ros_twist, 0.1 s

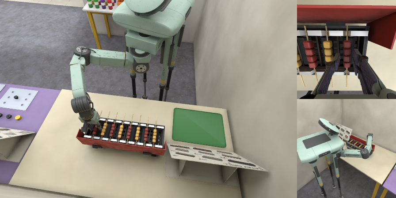R 704 -68 140, 0 0 -100, 29 -96 0, 34. Base. Camera 926 350 985, -52 -21 -83, -41 91 2

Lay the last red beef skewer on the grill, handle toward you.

twist: {linear: {x: -0.101, y: 0.019, z: 0.147}, angular: {x: 0.00, y: 0.00, z: 0.00}}
gripper: {position: 0.034}
cmd_vel: {linear: {x: 0.000, y: 0.000}, angular: {z: 0.00}}
